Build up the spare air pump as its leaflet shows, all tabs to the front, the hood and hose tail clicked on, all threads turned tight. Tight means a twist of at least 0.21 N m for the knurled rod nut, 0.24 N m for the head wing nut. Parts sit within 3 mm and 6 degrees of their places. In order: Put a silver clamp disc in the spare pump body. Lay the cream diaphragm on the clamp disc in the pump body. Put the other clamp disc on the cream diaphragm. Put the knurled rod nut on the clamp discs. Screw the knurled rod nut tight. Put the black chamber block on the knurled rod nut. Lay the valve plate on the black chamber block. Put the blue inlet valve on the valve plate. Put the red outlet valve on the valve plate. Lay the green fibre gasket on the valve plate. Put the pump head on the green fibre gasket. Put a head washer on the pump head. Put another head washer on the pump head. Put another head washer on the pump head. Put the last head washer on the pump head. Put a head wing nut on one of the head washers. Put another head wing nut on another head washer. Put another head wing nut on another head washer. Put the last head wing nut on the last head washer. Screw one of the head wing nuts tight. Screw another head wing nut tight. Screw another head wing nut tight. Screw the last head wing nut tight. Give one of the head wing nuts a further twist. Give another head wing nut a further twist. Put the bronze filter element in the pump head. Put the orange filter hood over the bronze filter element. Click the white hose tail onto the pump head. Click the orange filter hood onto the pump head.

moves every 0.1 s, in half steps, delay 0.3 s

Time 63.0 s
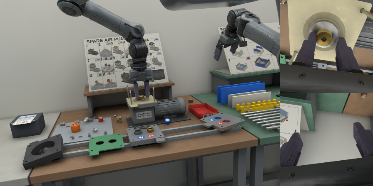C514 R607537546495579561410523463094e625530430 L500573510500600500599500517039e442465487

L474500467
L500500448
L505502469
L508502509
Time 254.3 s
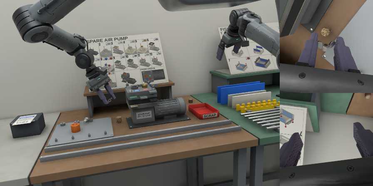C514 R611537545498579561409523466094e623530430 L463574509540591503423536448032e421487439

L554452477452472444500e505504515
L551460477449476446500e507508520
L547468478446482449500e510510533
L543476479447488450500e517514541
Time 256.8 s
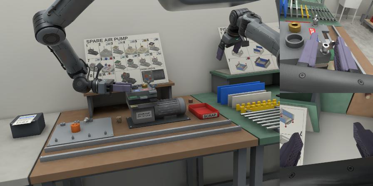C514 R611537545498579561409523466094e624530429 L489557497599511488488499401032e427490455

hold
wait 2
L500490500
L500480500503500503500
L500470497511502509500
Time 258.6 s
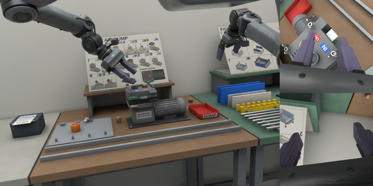C514 R611537545498579561409523466094e624530429 L492545494567574491440546434042e414471437

L502524493523550546500e525514579
L500526497519548544500e528500592
L497526497514544541500e535496596
L496520498509534532500e535496578
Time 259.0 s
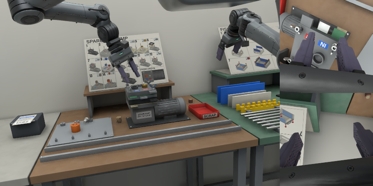C514 R611537545498579561409523466094e624530430 L493548492534594494410532471042e417473446

L497514500504522520500e527492556
L499508498501510510500e514490532
hold
hold
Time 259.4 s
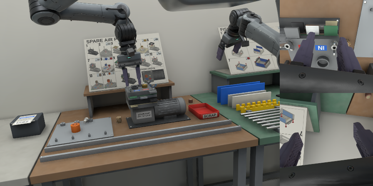C514 R611537545498579561409523467094e624530430 L492554491504600500400504505042e423473465

hold
hold
L500500500500500500460
L500500500500500500460
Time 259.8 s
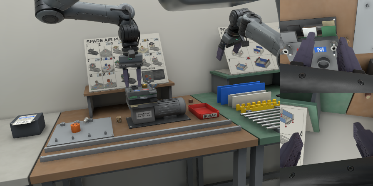C514 R611537545498579561409523466094e624530429 L492555491500600500400500510042e425471469

L500500500500500500460
hold
L500500500500500500472
hold
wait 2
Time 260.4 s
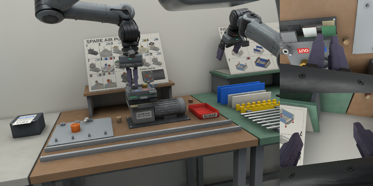C514 R611537545498579561409523466094e624530429 L492555491500600500400500510007e425471469

L500502500
L500508500
L500516500500498500500e500498503
L500516500e502494506
L499510498e500492503
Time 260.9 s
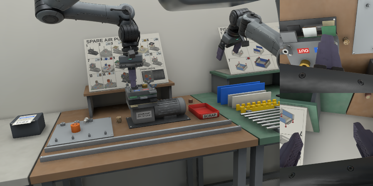C514 R611537545498579561409523466094e624530429 L492555491500600500400500510000e425471469

L493504495e495488497
L482500494e488482489
L463500500e479468478
L450500506e474456472
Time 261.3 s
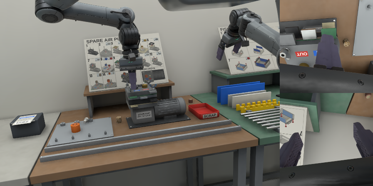C514 R611537545498579561409523466094e624530429 L492558491500600500400500509000e426471470

L454500511
L470498518
L493500535
L504500551
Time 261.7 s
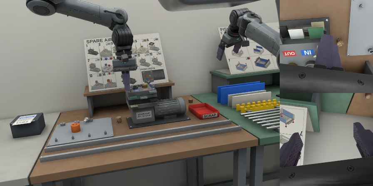C514 R611537545498579561409523466094e623530429 L484558491500600500400500509000e421464466

L509500553
L509498542
L512500524
L520500512
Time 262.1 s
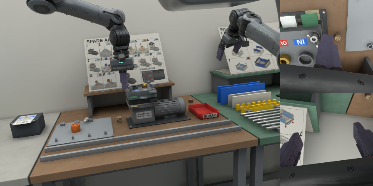C514 R611537545498579561409523466094e624530429 L482558499500600500400500509000e422463467

L537500503e520496533
L550500494e528488545
L546500487e524494535
L530500480e514502517
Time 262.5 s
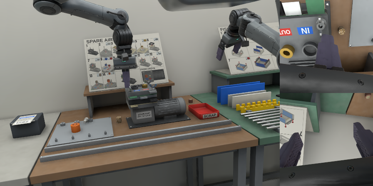C514 R611537545498579561409523466094e624530429 L486558504500600500400500509000e425464472

L509500464e499504496
L497500450e486504480
L491502450e482502476
L491502458
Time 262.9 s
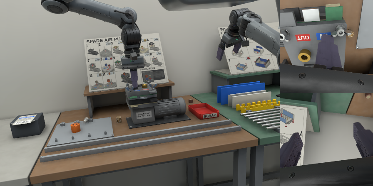C514 R611537545498579561409523466094e624530429 L494558501500600500400500509000e429462479

L488500476
L480500488
L463500497
L449500504
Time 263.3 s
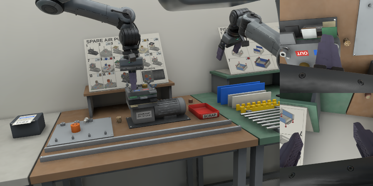C514 R611537545498579561409523466094e623530429 L492558491500600500400500509000e426463475

L454500511
L472498519
L491500536
L503500553
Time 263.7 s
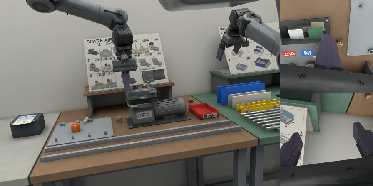C514 R611537545498579561409523466094e623530429 L484558491500600500400500509000e422462467

L507500552
L509500542
L514500522
L520500512e516496525
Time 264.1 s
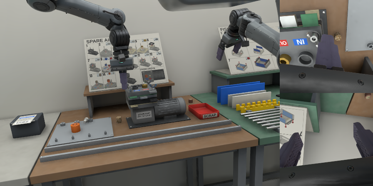C514 R611537545498579561409523466094e624530429 L482558499500600500400500509000e422461468

L537500503
L549500495
L546500489
L530500482
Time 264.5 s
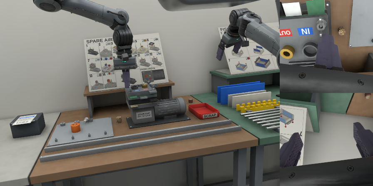C514 R611537545498579561409523466094e624530429 L486558504500600500400500509000e425461473

L509500464
L497500447
L491500447
L490500461
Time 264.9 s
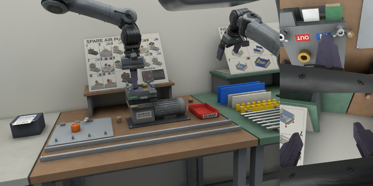C514 R611537545498579561409523466094e624530429 L494558501500600500400500509000e429462479

L489500478
L480500488
L462502496
L449502504
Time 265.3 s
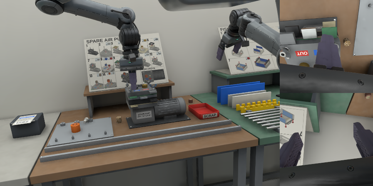C514 R611537545498579561409523466094e623530429 L492558491500600500400500509000e426463474

L454500511
L472500519
L491500536e507492515
L503500553e516490534
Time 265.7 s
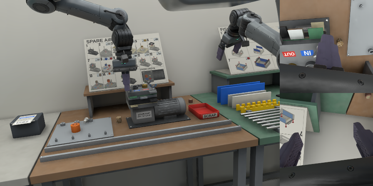C514 R611537545498579561409523466094e623530429 L484558491500600500400500509000e422462467

L509498553e517496533
L508498540
L513502521
L520500512
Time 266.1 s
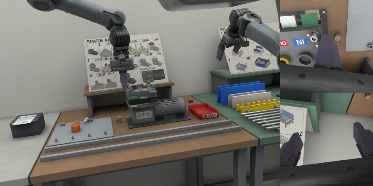C514 R611537545498579561409523466094e624530429 L482559498500600500400500509000e422460468

L537500503
L550500497
L539500496
hold
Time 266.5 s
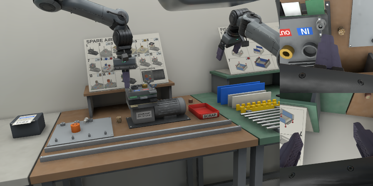C514 R611537545498579561409523466094e624530429 L485558504500600500400500509000e425461473

hold
L499500498
hold
hold
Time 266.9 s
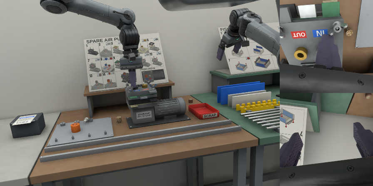C514 R611537545498579561409523466094e624530429 L492558503500600500400500509000e429462478

L500500497
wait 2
L509500489
L517500480
L510502462
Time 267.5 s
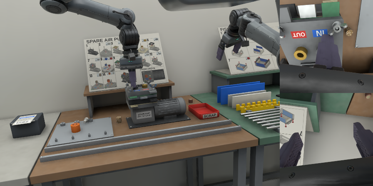C514 R611537545498579561409523466094e624530429 L492558503500600500400500509000e429462478

L498502449
L493502448
L492500462
L487498479
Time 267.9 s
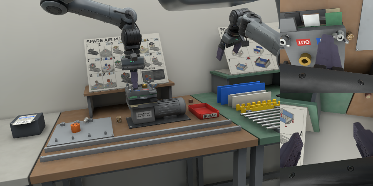C514 R611537545498579561409523466094e624530429 L493558498500600500400500509000e429463478

L480500488e487490482
L463500497
L450500506
L455500512
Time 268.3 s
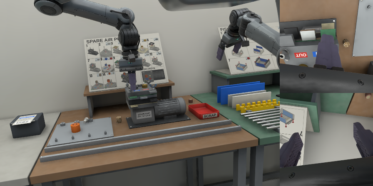C514 R611537545498579561409523466094e623530429 L491558491500600500400500509000e426464473

L472500519
L491500536
L502500551
L507500552
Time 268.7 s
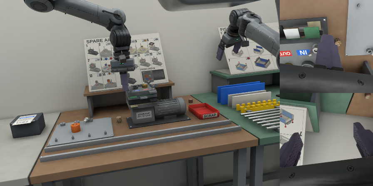C514 R610537545498579561409523466094e623530429 L482559492500600500400500509000e421461466

L509498542
L514500522
L520500512
L537500503
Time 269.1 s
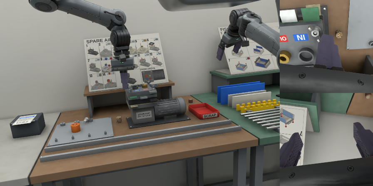C514 R611537545498579561409523467094e624530429 L483559502500600500400500509000e423461469

L551500496e527504538
L546500489
L528500481
L509500464
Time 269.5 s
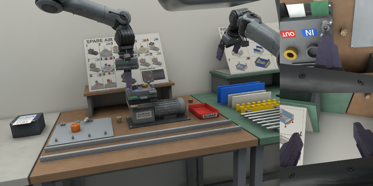C514 R610537545498579561409523466094e624530430 L488559503499600500400499509000e426462475

L500500450
L496492461
L500484484
L522480510e519476531
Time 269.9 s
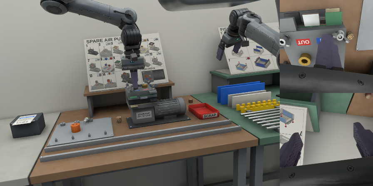C514 R611537545498579561409523466094e624530429 L493558498500600501400500509000e429463478

L548484522e544472560
L578492533e571476584
L599498539e598486593
L596500539e595496577
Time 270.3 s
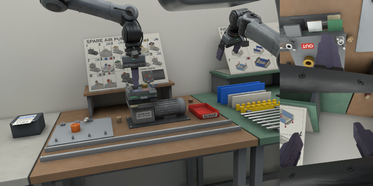C514 R611537545498579561409523466094e623530429 L497555496500600500400500509000e429461479

L578500530
L543500516
hold
hold
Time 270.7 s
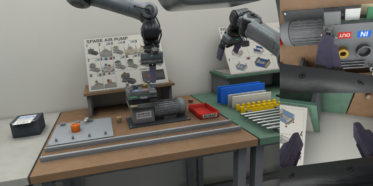C514 R611537545498579561409523467094e624530430 L516555504500600500400500509000e447457497

hold
hold
hold
L498500501
